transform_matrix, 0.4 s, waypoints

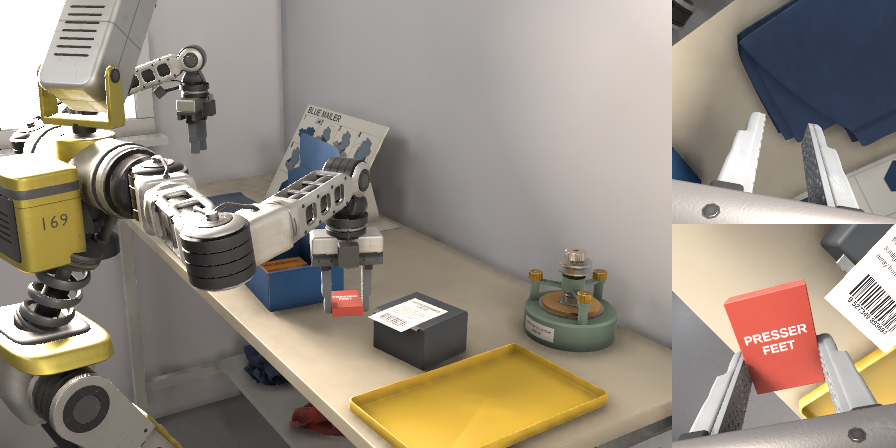R 237 -450 113, 0 -1 -100, 78 -63 0, 49. L 462 281 226, 1 -1 -100, 86 52 0, 30. Base. Camera -563 -1255 612, 66 68 -31, 72 -70 0
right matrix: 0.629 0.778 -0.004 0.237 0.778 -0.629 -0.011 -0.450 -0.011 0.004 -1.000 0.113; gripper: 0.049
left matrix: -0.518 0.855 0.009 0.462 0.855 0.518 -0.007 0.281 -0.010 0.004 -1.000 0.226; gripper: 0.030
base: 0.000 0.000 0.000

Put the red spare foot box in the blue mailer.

right matrix: 0.125 0.992 0.003 0.277 0.992 -0.125 -0.005 -0.362 -0.004 0.004 -1.000 0.115; gripper: 0.039
left matrix: -0.518 0.855 0.009 0.461 0.855 0.518 -0.007 0.281 -0.011 0.004 -1.000 0.226
